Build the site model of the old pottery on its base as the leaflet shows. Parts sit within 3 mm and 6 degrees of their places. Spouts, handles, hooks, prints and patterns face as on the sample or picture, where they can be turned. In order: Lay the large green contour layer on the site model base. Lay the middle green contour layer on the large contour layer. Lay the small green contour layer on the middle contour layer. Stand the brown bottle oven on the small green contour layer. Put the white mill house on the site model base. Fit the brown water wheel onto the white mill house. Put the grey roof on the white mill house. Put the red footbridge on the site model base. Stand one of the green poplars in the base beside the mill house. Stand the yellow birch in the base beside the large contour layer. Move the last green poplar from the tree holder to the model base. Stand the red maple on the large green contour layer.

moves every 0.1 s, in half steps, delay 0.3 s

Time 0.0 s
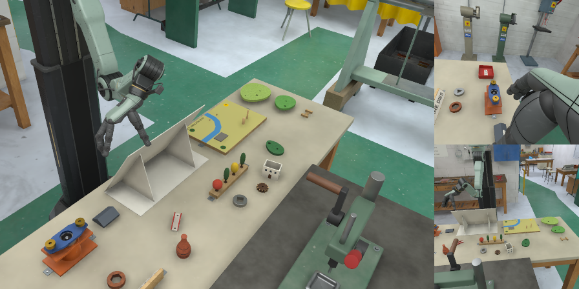C538 R443703497517592464411499455115t519487648i527625649m505626650r484626645e414703588

hold
B497500502
B488500505
B476500511
B465499516
B456499520
B449499522
R499498503 B445499524
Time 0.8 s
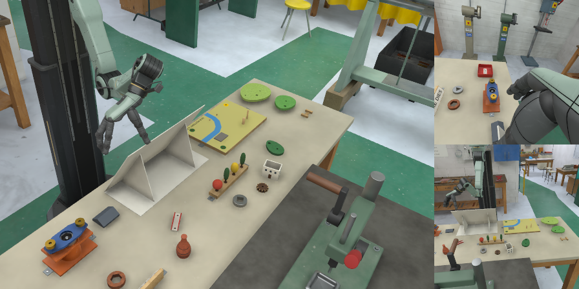C538 R441704505518592464412499453115t519487648i527625649m505626650r484626645e408703596

B444499525
B446499524
B451499522
B457499519
R502502495 B466499515
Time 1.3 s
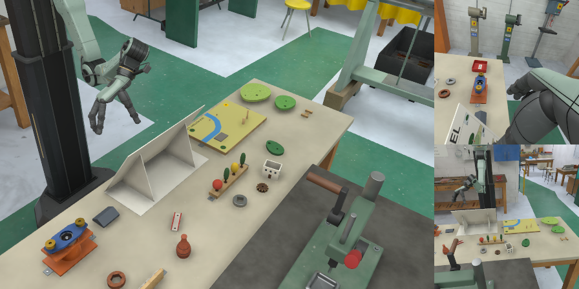C538 R428703531521591466417499445115t519487648i527625649m505626650r484626645e388703618

B477500510
R505504496 B489500504
hold
hold
hold
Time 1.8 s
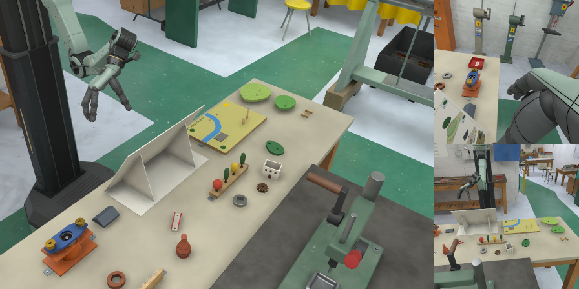C538 R420703544523591467419499441115t519487648i527625649m505626650r484626645e376703629

hold
hold
hold
hold
hold
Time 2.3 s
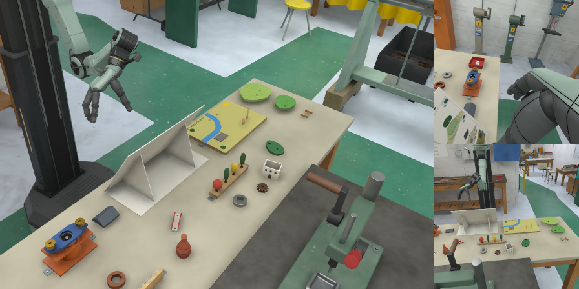C538 R421703544523591467419499441115t519487648i527625649m505626650r484626645e376703629

hold
R502502514500498496500
R503504531499494492500
R508510553501488487500
R512514573503486481500
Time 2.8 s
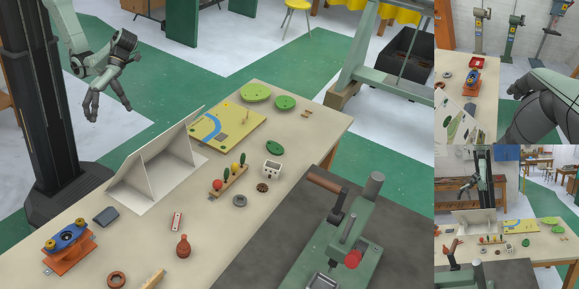C538 R421704544525591467420500440115t519487648i527625649m505626650r484626645e376704629

R514516588505484481500
R516518598508480479500
R518520601510478478500
R518522601512478477500
R519520603512480477500
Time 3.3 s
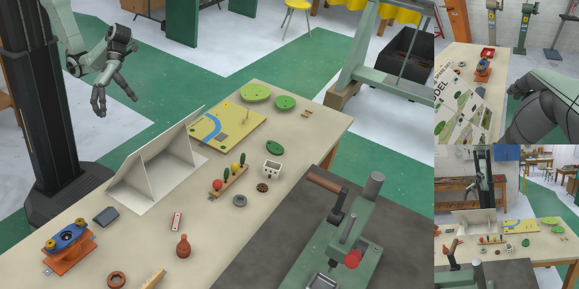C538 R426707565544586474430514430115t519487648i527625649m505626650r484626645e365710642

R520520600512480477500
R517518589511480480500
R515516574511484484500
R512512552509490490500
R507508532504494494500
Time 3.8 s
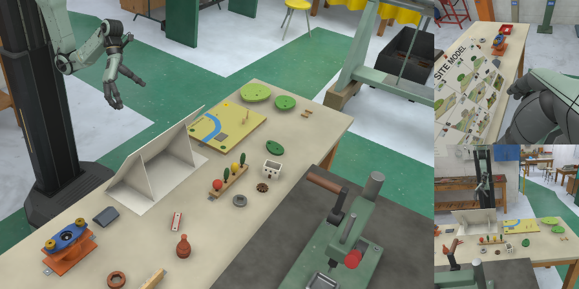C538 R431712593563577492449534421115t519487648i527625649m505626650r484626645e348715655

R505504515503496497500
hold
hold
hold
B501500501
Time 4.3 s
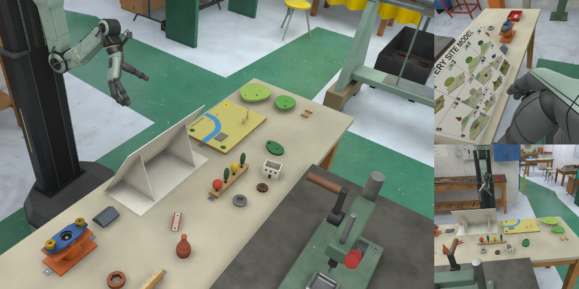C538 R433714602568573499456540420115t519487648i527625649m505626650r484626645e343715657

B504500505
R500500500 B508500511
B513500518
B517500524
R504502500 B521501529
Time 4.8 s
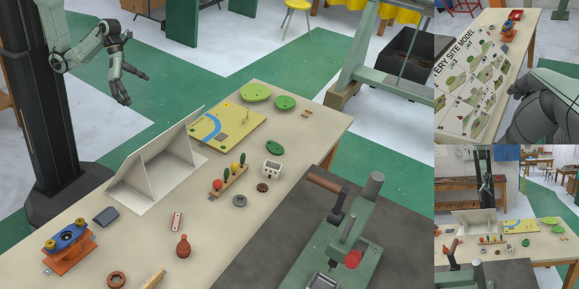C538 R435714603568573500457540419115t519487648i527625649m505626650r484626645e345715657

B524501534
B528501538
B532501543
B536502548
B538502552
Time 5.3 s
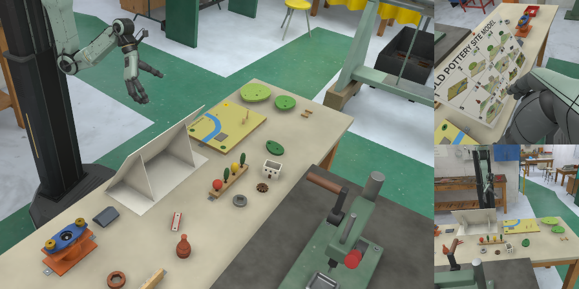C538 R453714611568573508467540414115t519487648i527625649m505626650r484626645e357715654

B540502555
B543502558
R499500503 B545503562
R501500502 B547503565
B548503565
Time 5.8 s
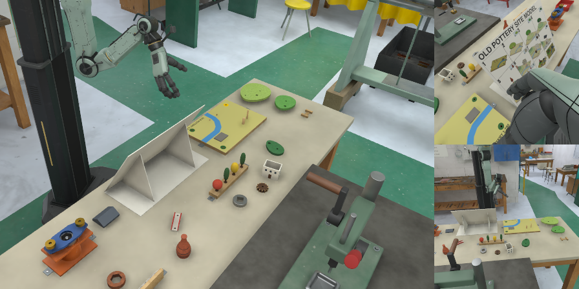C538 R482714630564573522485540410115t519487648i527625649m505626650r484626645e379715652

B549503566
B550503568
B550503568
B550503568
B550503568
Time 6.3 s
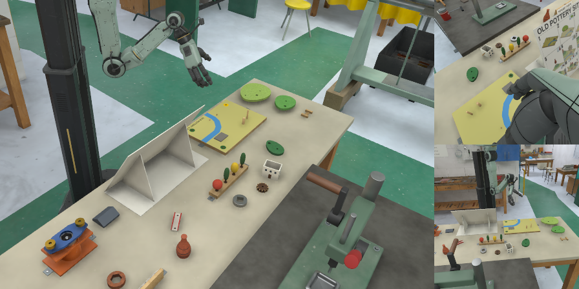C538 R511714662557573537509540409115t519487648i527625649m505626650r484626645e406715657

B549503566
B547503564
B545503562
B544503560
B542503556
